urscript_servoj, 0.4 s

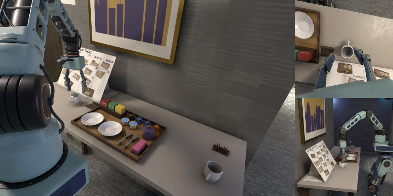R joints -51 49 -11 77 10 57 13, 445 414 103, -3 -2 -100, -43 90 -1, 76. Torso joints 411. Base. Camera -70 -339 521, 77 43 -46, 53 -84 10
servoj([-0.8971, 0.8528, -0.1866, 1.3476, 0.1703, 0.9925, 0.2291])
rq_move(115)
set_torso([0.411])
set_base([0.000, 0.000, 0.0000])

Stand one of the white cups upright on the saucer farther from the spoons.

servoj([-0.9184, 0.8775, -0.1975, 1.3337, 0.1799, 0.9435, 0.2908])
